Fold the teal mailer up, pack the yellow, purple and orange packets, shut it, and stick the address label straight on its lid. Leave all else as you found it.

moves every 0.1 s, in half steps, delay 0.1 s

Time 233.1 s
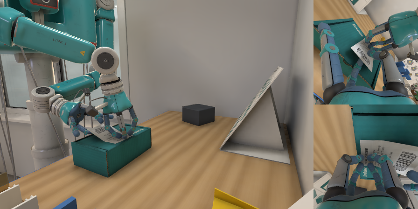C512 R475553381515598511474493596017t500486623i514500623m500515623r484500623e402472363 L454549391590536476535407491015t500515623i590500614m500486623r408500612e440508464

R497512501i509500504 L496500501r497500498
R497516501i510500504 L496498501i503500497
L495496503i503500497m500493502
L492498504500502500500i503500497m500493502
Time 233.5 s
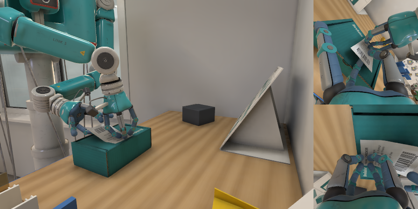C512 R475553381515598511473493596017t500485623i514500623m500515623r484500623e402472363 L454548391590536476535407491017t500515623i593500611m500485621r403500608e440508464

R497516501i511500504 L490498505i502500498
Rt500492504 L489498507501502503500m500496501
Rt500491504 L486500510501504503500m500498501
Ri512500505 L483500513i505500496
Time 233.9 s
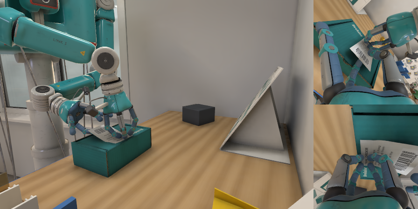C512 R475553381515598511474493596017t500485622i514500622m500515623r484500623e402472363 L453548391590536475535407490022t500515623i592500612m500480624r404500608e440508465

L480498516501502503500m500501499
Ri512500505 L477498520501504504500m500503498
L473496523503508505500m500506496
Rt500490504i512500505 L469492523503512505500m500509495
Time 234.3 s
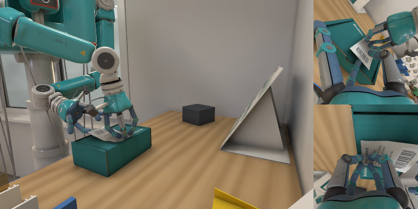C512 R475553381515598511474493596017t500485623i515500622m500515623r484500623e402472363 L452548393589536472535407490026t500515623i595500610m500476627r404500608e441509468

L475490525503512505500m500506498
L484492522503512503500
Ri512500505 L488494517501510503500m500501501
L492496512
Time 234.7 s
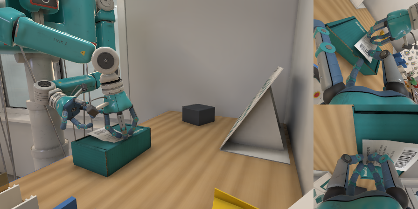C512 R475553381515598511473493596018t500484623i515500623m500515623r484500623e402472363 L446546398585540465537408485018t500516623i596500609m500484623r404500608e442510474

Ri513500505 L496496505499502502500
hold
hold
Rt500492503
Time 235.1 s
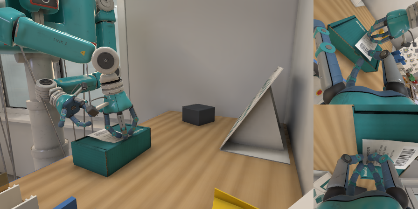C512 R475553381515598511473493596018t500484623i515500623m500515623r484500623e402472363 L444546400583541463537409484018t500515623i596500609m500484623r404500608e443511477

hold
L504500499
L505500497
Ri514500506 L505500497
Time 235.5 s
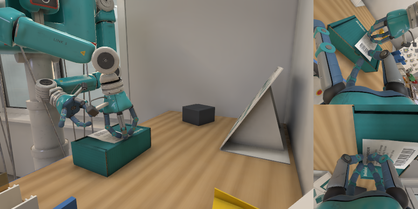C512 R475553381515598511473493596018t500484623i515500623m500515623r484500623e402472363 L444546400583541463537409484018t500515623i596500609m500484623r404500608e443511477

hold
hold
R496508499t500490502i516500505m500502500r498500500 L505496510502502501500
R494500498t500488502i520500505m500505500r496500500 L508494522502506501500
